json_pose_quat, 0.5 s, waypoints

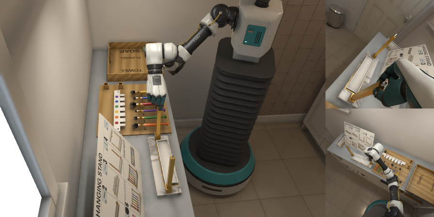R 550 -354 222, 4 1 -100, 92 39 4, 1, tips 15 38 124, 15 62 125, 7 45 62, -10 43 56, -22 42 51. Base. Camera 1408 -177 1016, -72 -14 -68, -24 97 6
{"arm": {"position": [0.550, -0.354, 0.222], "rotation": [0.014, 0.552, 0.833, 0.017], "gripper": 0.001, "thumb": [0.015, 0.038, 0.124], "index": [0.015, 0.062, 0.125], "middle": [0.007, 0.045, 0.062], "ring": [-0.010, 0.043, 0.056], "little": [-0.022, 0.042, 0.051]}, "base": [0.000, 0.000, 0.000]}

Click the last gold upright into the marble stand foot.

{"arm": {"position": [0.552, -0.355, 0.222], "rotation": [0.009, 0.552, 0.833, 0.017], "gripper": 0.000, "thumb": [0.019, 0.067, 0.109], "index": [0.022, 0.031, 0.111], "ring": [-0.010, 0.043, 0.055]}}
